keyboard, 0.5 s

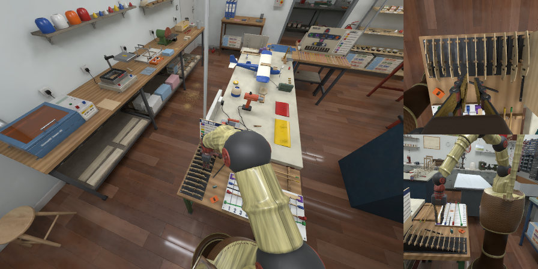R 37 884 436, 0 100 0, 33 0 94, 17. Base. Camera 1040, 0 78 62, 100 0 0

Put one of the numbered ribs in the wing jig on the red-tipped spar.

> a52 f56 w7
